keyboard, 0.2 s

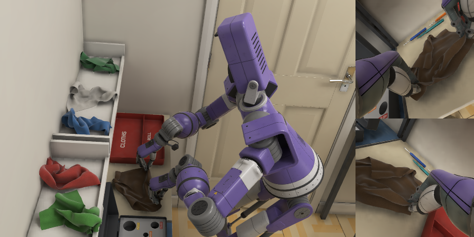R -20 1250 1329, 1 100 0, -98 1 -22, 0, tips 15 37 126, 23 49 125, 4 51 126, -13 47 121. L 35 1250 1160, -3 100 0, 100 3 2, 0, tips 14 -39 125, 19 -51 126, 3 -48 126, -12 -47 121. Base. Camera 1305, 6 59 80, 100 -9 0

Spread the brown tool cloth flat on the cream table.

R> d4 r11 w1 e2 L> a1 r10 s1
